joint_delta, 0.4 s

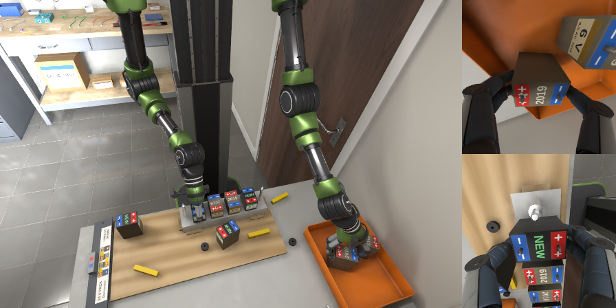R joints -21 -18 99 -18 -46 -150, 385 -129 104, -2 0 -100, -100 0 2, 63, tips 0 -40 145, 12 40 147, -12 40 146. L joints 4 28 36 -57 -41 -82, 672 328 85, 24 4 -97, 48 87 15, 64, tips 0 40 144, 12 -41 146, -12 -41 146. Torso joints 844. Base. Camera 852 -163 901, -65 21 -73, 27 96 4

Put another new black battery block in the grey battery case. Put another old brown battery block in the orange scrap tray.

R501503485497513504485t500545483i500461489m500462489 L499499501496499503485t500456483i500540489m500540489 B500500500
